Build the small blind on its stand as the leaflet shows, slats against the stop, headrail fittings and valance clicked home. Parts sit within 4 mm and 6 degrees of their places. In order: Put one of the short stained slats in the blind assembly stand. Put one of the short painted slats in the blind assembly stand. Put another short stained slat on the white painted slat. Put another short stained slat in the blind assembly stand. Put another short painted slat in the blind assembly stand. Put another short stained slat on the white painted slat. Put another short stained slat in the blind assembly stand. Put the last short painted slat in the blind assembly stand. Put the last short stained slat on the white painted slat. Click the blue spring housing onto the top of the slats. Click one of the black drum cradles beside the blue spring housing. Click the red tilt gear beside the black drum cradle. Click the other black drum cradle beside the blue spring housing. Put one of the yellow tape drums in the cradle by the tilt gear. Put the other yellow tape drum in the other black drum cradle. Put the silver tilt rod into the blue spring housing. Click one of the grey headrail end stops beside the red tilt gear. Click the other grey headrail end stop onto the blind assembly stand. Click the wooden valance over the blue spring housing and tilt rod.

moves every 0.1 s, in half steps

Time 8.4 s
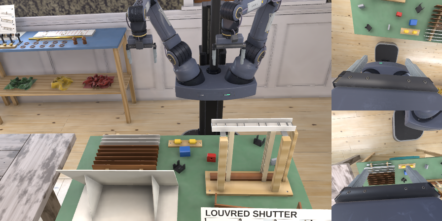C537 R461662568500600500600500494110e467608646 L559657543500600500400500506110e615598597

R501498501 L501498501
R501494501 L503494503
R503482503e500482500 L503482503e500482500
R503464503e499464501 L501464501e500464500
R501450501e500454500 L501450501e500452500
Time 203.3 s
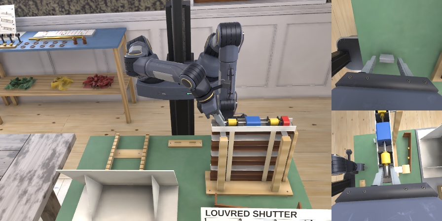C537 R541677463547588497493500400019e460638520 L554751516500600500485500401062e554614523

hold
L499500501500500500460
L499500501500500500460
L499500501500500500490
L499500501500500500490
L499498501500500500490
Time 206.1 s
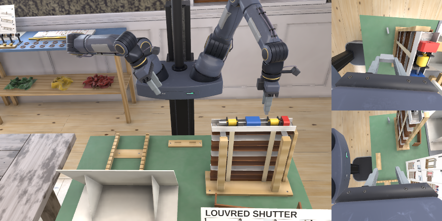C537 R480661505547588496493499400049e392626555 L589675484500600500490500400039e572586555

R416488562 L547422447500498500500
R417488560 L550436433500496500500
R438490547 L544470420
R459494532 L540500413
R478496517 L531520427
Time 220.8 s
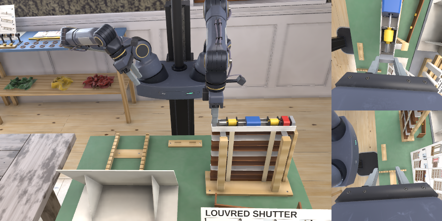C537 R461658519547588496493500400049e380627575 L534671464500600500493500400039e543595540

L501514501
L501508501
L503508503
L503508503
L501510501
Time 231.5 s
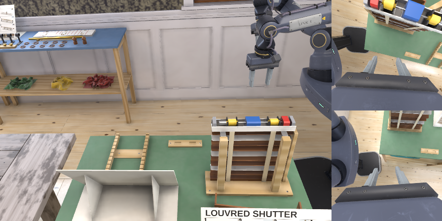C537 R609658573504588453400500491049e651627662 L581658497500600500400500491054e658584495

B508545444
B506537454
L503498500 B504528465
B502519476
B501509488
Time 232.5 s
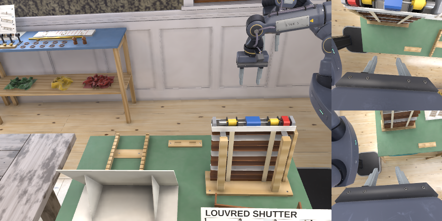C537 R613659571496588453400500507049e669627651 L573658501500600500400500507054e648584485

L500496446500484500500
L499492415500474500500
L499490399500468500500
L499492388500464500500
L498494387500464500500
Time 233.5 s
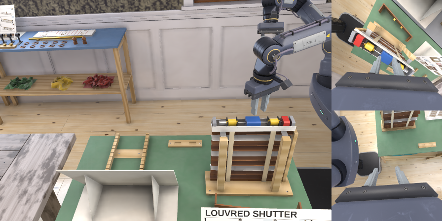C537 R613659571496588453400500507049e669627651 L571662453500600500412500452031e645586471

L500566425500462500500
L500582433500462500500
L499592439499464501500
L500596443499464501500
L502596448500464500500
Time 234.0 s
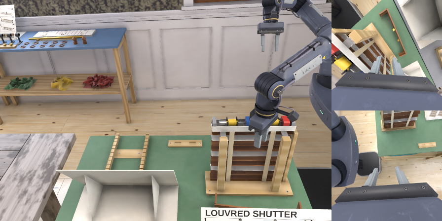C537 R613659571496588453400500507049e669627651 L570683436500600500434500425031e635594467

L500596449500464500500
L500598449499464501500
L500596449499464501500
L500596449501464501500
L500594449501466501500
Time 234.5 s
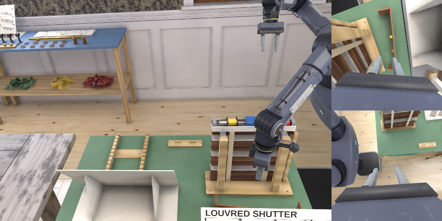C537 R613658571496588453400500507049e669627651 L569709423500600500461501408031e623608461

L501590451499468501500
L501572462499474501500
L501548475499482501500
L501524486500490500500
L503510495500496500500
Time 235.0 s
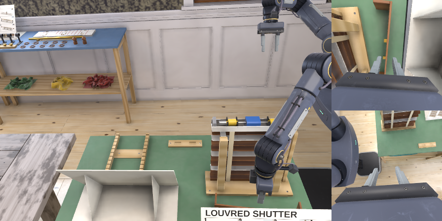C537 R613658570496588453400500507049e669627651 L569726414501600500481500402031e616620456

L501500499
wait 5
L501498501
hold
L501498501
hold
hold
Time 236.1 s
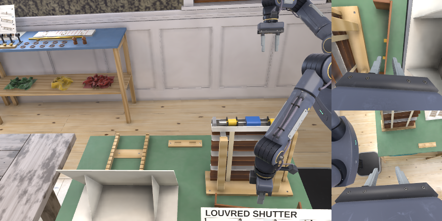C537 R613658570496588453400500507049e669627651 L569726414500600500481500402031e616620456

L501518501
L501538501
L503552500
L503552500
L503548500
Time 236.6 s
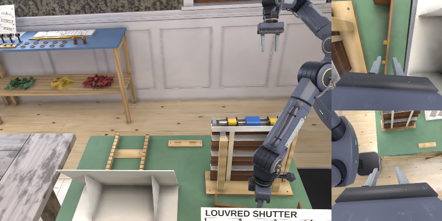C537 R613658570496588453400500507049e669627651 L569737415500600500481500402031e614626455

L501542501
L500536500
L503532500
L503518500
hold
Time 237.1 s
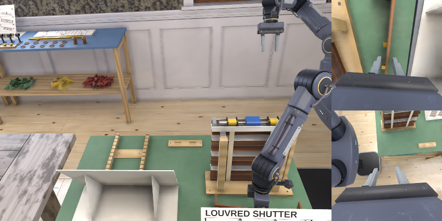C537 R613658570496588453400500507049e669627651 L569745415500600500481500402031e612633453

hold
L501498499499500501468
hold
hold
hold
hold
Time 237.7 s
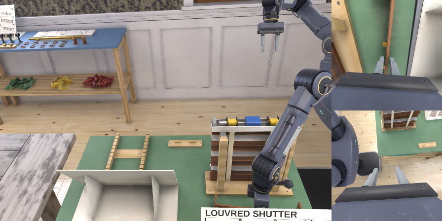C537 R613659570496588453400500507049e669627651 L569744415500600500481500402009e612632454

hold
hold
hold
L503474500
L502446496
L500416482500504500500
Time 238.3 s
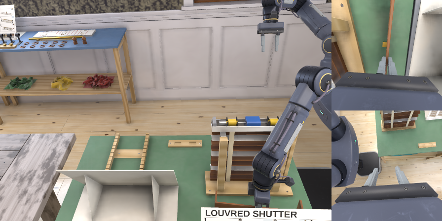C537 R613659570496588453400500507049e669627651 L569739414500600500481500402006e613629454

L500402467500510500500
L498390462500514500500
L498388467500514500500
L498386480501514499500
L499386493501514499500
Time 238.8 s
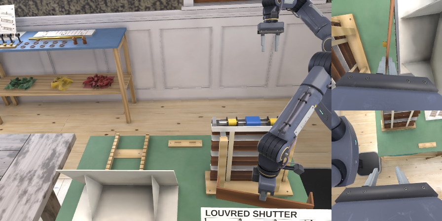C537 R613658570496588453400500507049e669627651 L568713407500600500471500404006e620616452

L499382499500516500500
L500386500500514500500
L497382500500514500500
L500382500500514500500
L499386501500516500500
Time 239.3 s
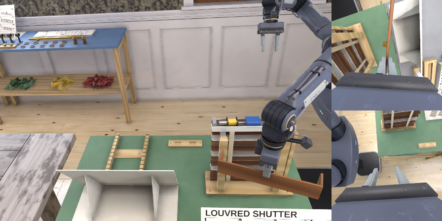C537 R613659570496588453400500507049e669627651 L568682406500600500458500409006e628604453

L500388503500518500500
L500400508500524500500
L500414518500532500500
L501438526500536500500
L501456528500538500500
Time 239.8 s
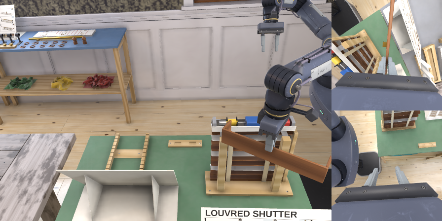C537 R613658570496588453400500507049e669627651 L567658410500600500438499422006e633599454

L503472530501540499500
L503480530501540499500
L502486533500538500500
L502490533500538500500
L502492533501538501500
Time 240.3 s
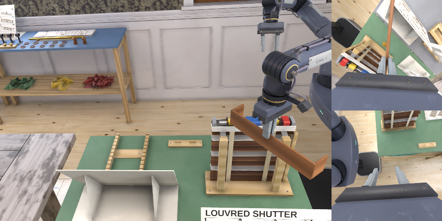C537 R613658570496588453400500507049e669627651 L567654418500600500414500449006e636596456

L504494531501540501500
L504498531500538500500
L504498534500538500500
L502498533500538500500
L504498531500540500500
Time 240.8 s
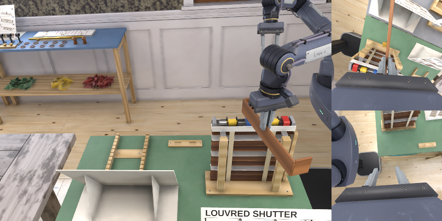C537 R613659570496588453400500507049e669627651 L567653426500600500402500482006e639592458

L504498531500540500500
L504498531500536500500
L503498521500522500500
L503498506500508500500
hold
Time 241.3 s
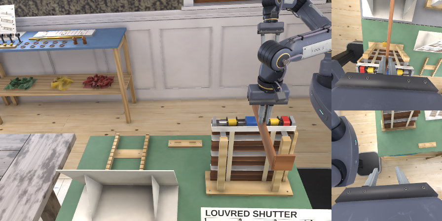C537 R613659571496588453400500507049e669627651 L568653432500600500400500507006e641590460

hold
L504498513500516500500
L503498527500532500500
L504498534500538500500
L504498531500538500500
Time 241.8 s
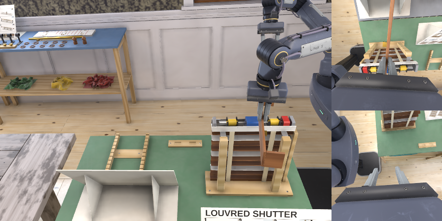C537 R613659571496588453400500507049e669627651 L568653437500600500403500524006e643589460

L504498531500540500500
L502498533500538500500
L502498533500538500500
L504498534500538500500
L505498533500540500500
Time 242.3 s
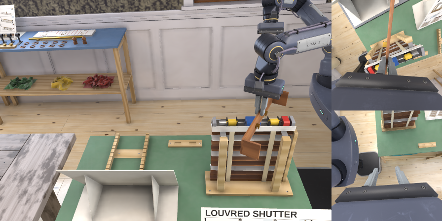C537 R613659571496588453400500507049e669627651 L568653445500600500418500557006e645588461

L504498531500538500500
L504498531501540499500
L502498533500538500500
L504498531501538501500e502496511
L502498533501540501500e502496511
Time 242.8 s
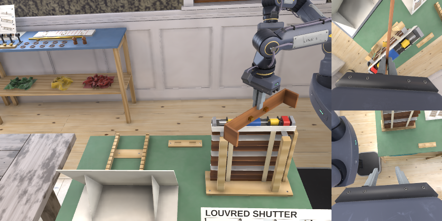C537 R613659570496588453400500507049e669627651 L568653454500600500443500582006e646586463

L504498531500538500500e500498506
L504498531500538500500
L504498531500538500500
L504500531500538500500
L502500533500540500500
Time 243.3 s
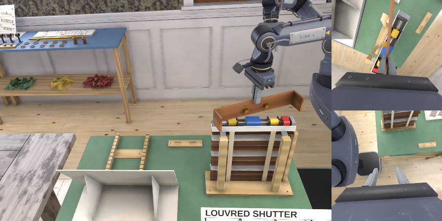C537 R613659571496588453400500507049e669627651 L569653462500600500475500597006e647586464

L502500533500540500500
L503504530500536500500
L504512526500532500500
L503522516500522500500
L502530509500512500500
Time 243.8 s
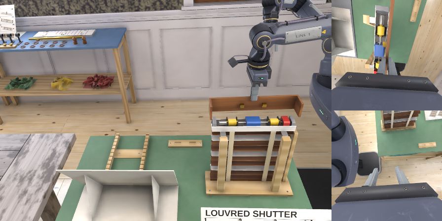C537 R613659571496588453400500507049e669627651 L569656469500600500505500600006e647586464

L503530503
L503526500
L501516499
L501508499
L501502499
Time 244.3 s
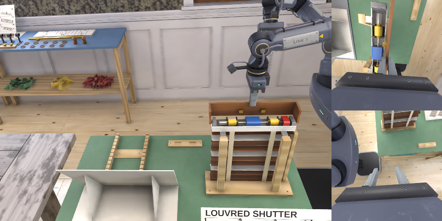C537 R613659571496588453400500507049e669627651 L569662470500600500507500600006e646586464

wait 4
L504498499
hold
L503498497
hold
hold
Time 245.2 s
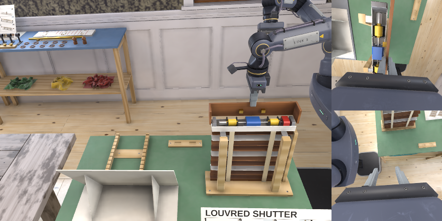C537 R613659571496588453400500507049e669627651 L569662470500600500506500600006e646586464

hold
L504500499
L506504497
L504508496501502501500
L503510497
L501510499
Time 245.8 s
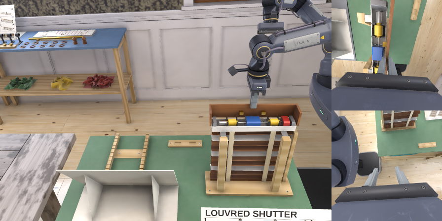C537 R613659571496588453400500507049e669627651 L569664469500600501507500600006e646586464

L503510500
L504510499
L503510497
L501510499
L501510499
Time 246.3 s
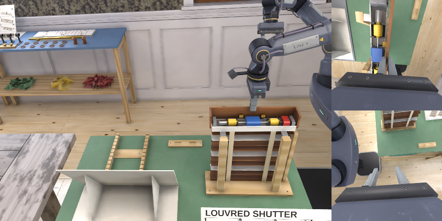C537 R613659571496588453400500507049e669627651 L569667469500600501507500600006e645587464

L503508500
L503508500
L503510500
L501510499
L501510499
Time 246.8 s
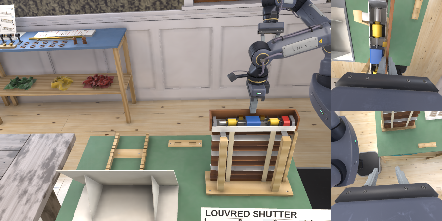C537 R613659571496588453400500507049e669627651 L569670469500600501507499600006e645587464

L503510500
L503510500
L501510499
L501512499
L501516499
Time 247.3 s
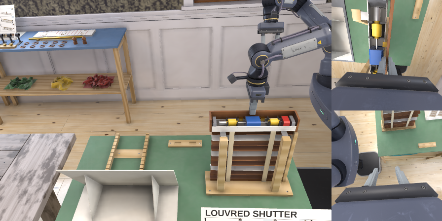C537 R613658571496588453400500507049e669627651 L570671469500600500507500600006e644588464

L501520499
L501524499
L503526497
L501500499
hold
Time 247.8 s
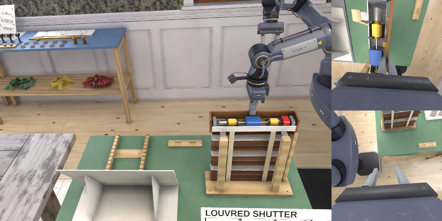C537 R613659571496588453400500507049e669627651 L569672469500600500507500600006e644588464

L501498499
hold
hold
hold
L501498499500500500512
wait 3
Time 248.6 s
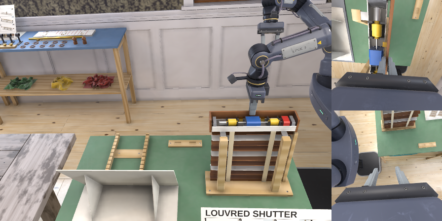C537 R613658571496588453400500507049e669627651 L569672469500600500507500600006e644588464

hold
hold
L504492499
L504476499
L507456502500500500540
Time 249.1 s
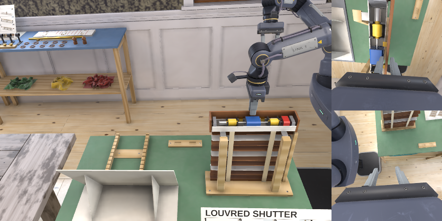C537 R613659571496588453400500507049e669627651 L569670469499600500507500600018e645587464

L516446512500500500540
L531442523500500500528
L549442537
L563444546
L567446550
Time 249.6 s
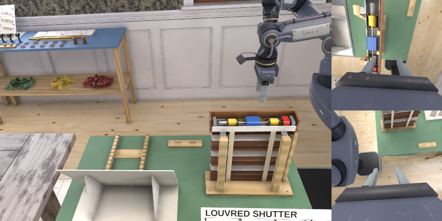C537 R613659571496588453400500507049e669627651 L579655477499600500507500600060e655582463

L558452544
L542464532
L529478520
L515488508
hold
